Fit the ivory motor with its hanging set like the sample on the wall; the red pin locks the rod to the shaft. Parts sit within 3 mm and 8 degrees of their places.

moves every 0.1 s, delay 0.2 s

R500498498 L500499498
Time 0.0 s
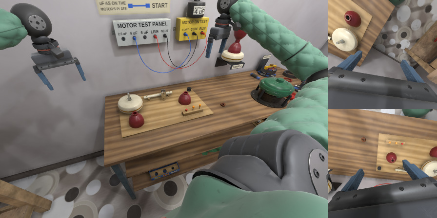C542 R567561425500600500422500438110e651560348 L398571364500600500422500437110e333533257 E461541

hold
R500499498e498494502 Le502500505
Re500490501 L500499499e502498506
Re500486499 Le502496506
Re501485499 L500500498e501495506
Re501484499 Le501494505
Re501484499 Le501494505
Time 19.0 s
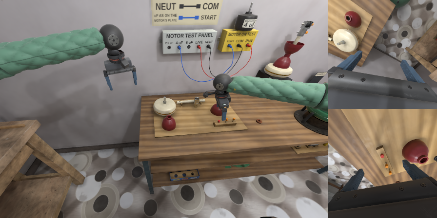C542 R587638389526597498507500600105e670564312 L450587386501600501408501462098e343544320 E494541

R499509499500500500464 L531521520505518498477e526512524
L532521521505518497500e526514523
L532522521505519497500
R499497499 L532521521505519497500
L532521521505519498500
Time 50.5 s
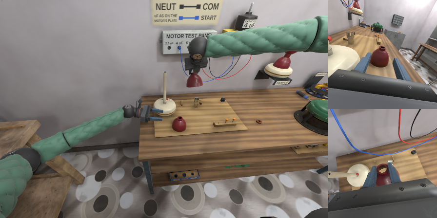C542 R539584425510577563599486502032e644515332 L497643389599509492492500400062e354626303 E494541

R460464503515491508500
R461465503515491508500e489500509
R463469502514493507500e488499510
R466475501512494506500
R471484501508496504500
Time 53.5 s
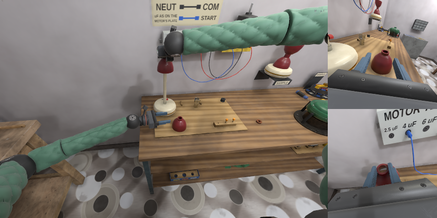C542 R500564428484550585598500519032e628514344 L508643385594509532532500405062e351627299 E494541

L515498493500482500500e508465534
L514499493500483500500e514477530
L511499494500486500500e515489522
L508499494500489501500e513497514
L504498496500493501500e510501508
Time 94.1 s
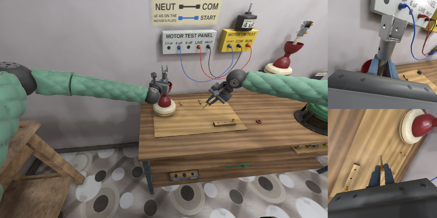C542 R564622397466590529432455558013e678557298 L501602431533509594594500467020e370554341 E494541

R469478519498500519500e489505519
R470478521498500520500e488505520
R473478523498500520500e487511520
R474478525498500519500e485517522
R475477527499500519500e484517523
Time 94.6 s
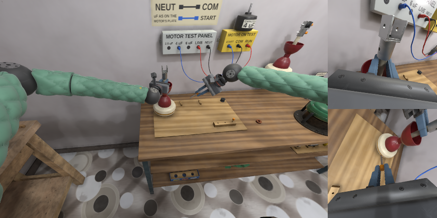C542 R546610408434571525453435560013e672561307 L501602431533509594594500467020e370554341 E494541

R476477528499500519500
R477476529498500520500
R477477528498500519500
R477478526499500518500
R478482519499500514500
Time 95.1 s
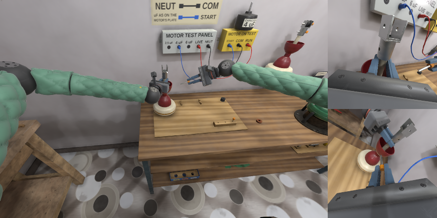C542 R533598423413544522478426563013e665570318 L501601431533509594594500467020e370553341 E494541

R480488511499500509500
R483493504500500505500
R487497499
R493497497
R497498498
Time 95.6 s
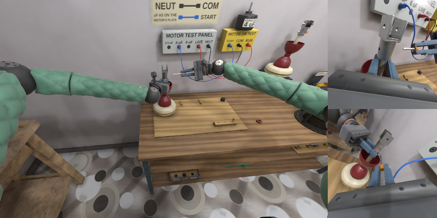C542 R523592431406527521492424564013e658578324 L501601431533509594594500467020e370553340 E494541

hold
hold
hold
R497498498
R495498498e493500507
R492499498500499500500
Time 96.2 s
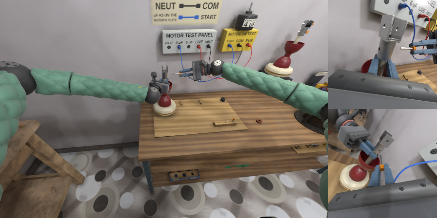C542 R522592431406528521492424564013e658578324 L501601431533509594594500467020e370553340 E494541

R489499498501499501500
R487501497500499501500
R487499497500499501500
R488499497
R490499497
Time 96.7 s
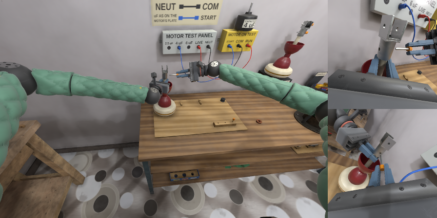C542 R517593430406526520492424564013e656579326 L501602431533509594594500467020e370554340 E494541

R492498498
R493498498
hold
hold
hold
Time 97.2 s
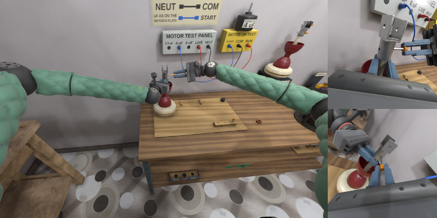C542 R513594430405526519492423564013e654579328 L501602431533509594594500467020e370554340 E494541

R497498498
R495498498
R491498498
R488498498
R485498497
R484498497
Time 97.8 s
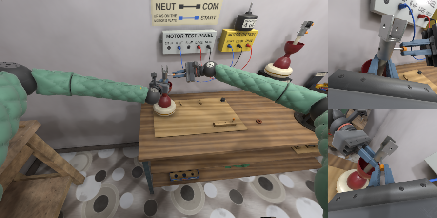C542 R511593429405526519492423564013e653579329 L501602431533509594594500467020e370554341 E494541

R486498497e489499511
R489498497e490501509
R493498498
hold
hold
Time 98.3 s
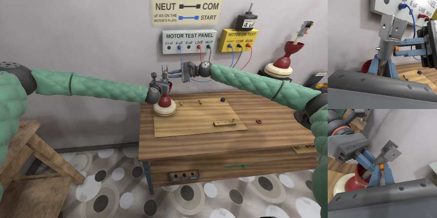C542 R505594428405526519492423564013e650578332 L501602431533509594594500467020e370554340 E494541

R498499498500500500513
hold
hold
hold
R499498499
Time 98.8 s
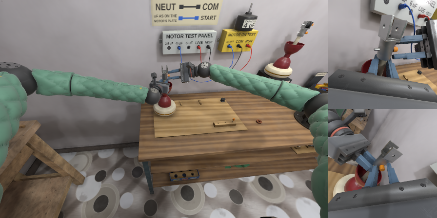C542 R504594428405526519492423564026e650578332 L501602431533509594594500467020e370554340 E494541

hold
R500498499
R503498499
R507498499
R511498499
R513498499
R510497499
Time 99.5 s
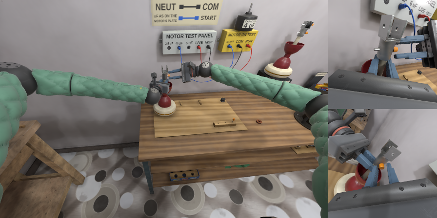C542 R506594428405526519492423564026e651579331 L501602431533509594594500467020e370554340 E494541

R504497499
hold
R499499499500500500474
hold
R499498498
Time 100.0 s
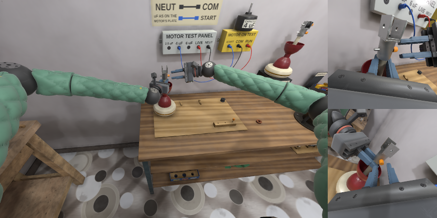C542 R510593429405526519492423564026e653579329 L501602431533509594594500467020e370554340 E494541

hold
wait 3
R498498499
R496498499
R494498498
R492499498
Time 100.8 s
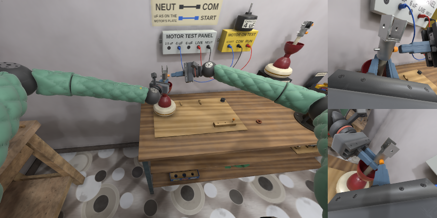C542 R510593428405526519492423564000e653579329 L501602431533509594594500467020e370554341 E494541

R493498498
R495498498
hold
hold
hold
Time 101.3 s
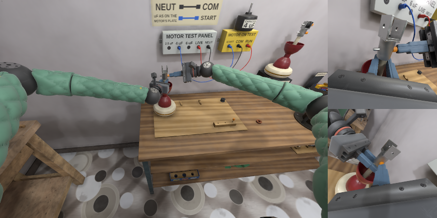C542 R507593428405526519492423564000e652579330 L501602431533509594594500467020e370554340 E494541

R503498499
R508497499500500499500
R517497498501500498500e504500496
R524499496501500497540e508496493
R531505493502500493540e512493489
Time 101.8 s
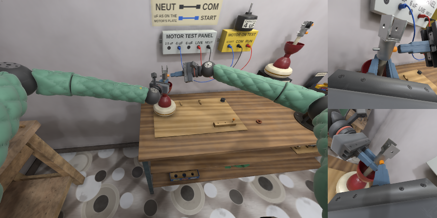C542 R511593428406527520491423564000e654578328 L501602431533509594594500467020e370554340 E494541

R536511491504499488540e515488486
R541516488505499484540e517482484
R543518487506499482535e517481483
R543519486506499482500e516485482
R542519486506499482500e514486483
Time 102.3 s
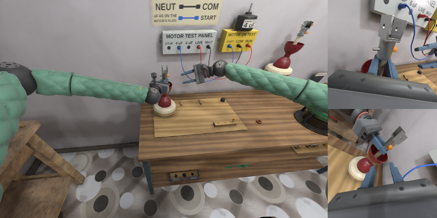C542 R529599424412543521476423559050e662571320 L501602431533509594594500467020e370553340 E494541

R544520487506500481500
R543519489506500481500
R543520492506499480500
R541520496506499481500
R541521501506500482500
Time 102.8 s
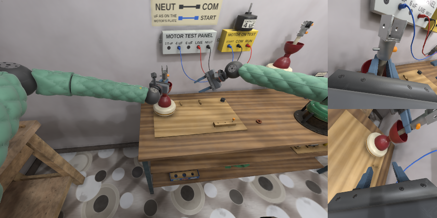C542 R555611418433569527447430548056e673562306 L501602431533508594594500467020e370554341 E494541

R541522503506500482500e501496498
R540523506505500481500e499496502
R540523510506500481500e497499505
R539524514506499481500e496501507
R538523517506499481500
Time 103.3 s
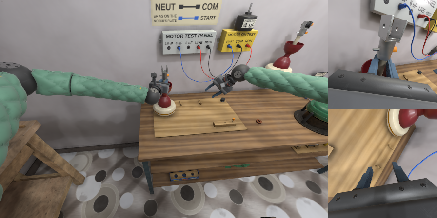C542 R577624421459584536426447541056e676559301 L501602431533508594594500467020e370553341 E494542

R538526521506500481500
R537526524506500482500
R537527527506500481500
R537527529507500481500
R535525529507500482500e485506523
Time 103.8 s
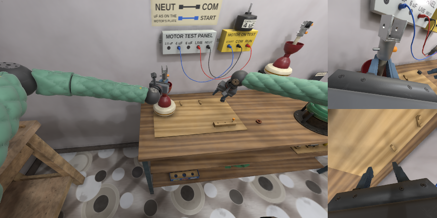C542 R599639434489589545411471536056e673562306 L501602431533509594594500467020e370554341 E494541

R536525528506500482500
R531521525505499483500
R525517521505499486500
R519513515504500490500
R512508509503500493500
